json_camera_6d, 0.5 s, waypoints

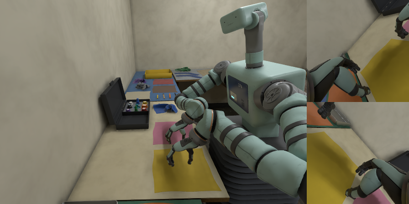R 113 193 787, 4 93 38, -100 4 2, 49, tips 13 8 105, 17 70 106, 4 70 105. L 103 224 599, 5 92 38, 100 -4 -3, 50, tips 13 -8 105, 18 -70 105, 4 -71 105. Base. Camera 548, -4 -93 -38
{"right": {"position": [0.113, 0.193, 0.787], "rotation": [-0.008, 0.377, -0.926, -0.999, 0.037, 0.024], "gripper": 0.049, "thumb": [0.013, 0.008, 0.105], "index": [0.017, 0.070, 0.106], "middle": [0.004, 0.070, 0.105]}, "left": {"position": [0.103, 0.224, 0.599], "rotation": [0.014, -0.382, 0.924, 0.999, -0.037, -0.030], "gripper": 0.050, "thumb": [0.013, -0.008, 0.105], "index": [0.018, -0.070, 0.105], "middle": [0.004, -0.071, 0.105]}, "base": [0.000, 0.000, 0.000]}

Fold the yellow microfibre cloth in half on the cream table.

{"right": {"position": [0.127, 0.235, 0.799], "rotation": [-0.008, 0.376, -0.927, -0.999, 0.038, 0.024], "gripper": 0.049, "thumb": [0.013, 0.008, 0.105], "index": [0.017, 0.070, 0.106], "middle": [0.004, 0.070, 0.105]}, "left": {"position": [0.126, 0.305, 0.619], "rotation": [0.008, -0.377, 0.926, 0.999, -0.038, -0.025], "gripper": 0.049, "thumb": [0.013, -0.008, 0.104], "index": [0.018, -0.070, 0.106], "middle": [0.004, -0.071, 0.106]}, "base": [0.000, 0.000, 0.000]}
